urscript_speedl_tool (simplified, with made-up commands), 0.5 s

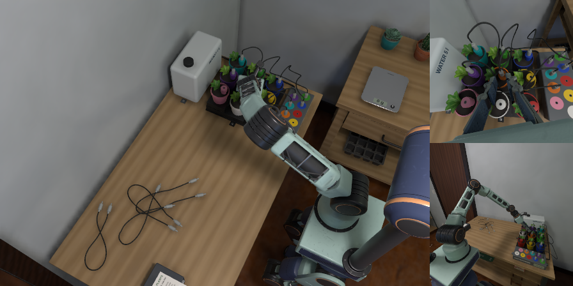R 158 1328 1037, 13 76 63, 98 1 -21, 24. Base. Camera 1511, 0 87 50, 100 0 0

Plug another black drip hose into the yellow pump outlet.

speedl(in_tool([-0.014, -0.005, -0.279, 0.00, 0.01, 0.00]), a=5)
rq_move(136)
set_base([0.000, 0.000, 0.000])
